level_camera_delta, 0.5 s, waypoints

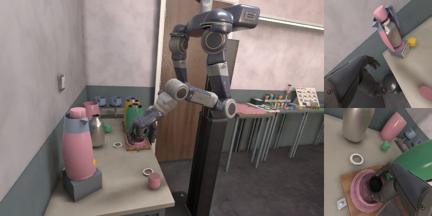R -138 566 1137, 0 100 -1, -80 0 60, 49, tips 15 14 124, 24 78 125, 6 78 125, -10 43 56, -22 42 51. L -51 322 612, 0 100 1, 96 0 27, 64, tips 15 -7 124, 24 -86 125, 7 -86 125, -10 -40 66, -21 -39 60. Base. Camera 635, 2 29 96, 100 -8 0

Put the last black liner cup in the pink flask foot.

R500511502501500500485t501514498i499493499m500494498r500500500l501499501 L500502500499500500501t500500500i500500500m500501500r500500500l500500500 B500500500
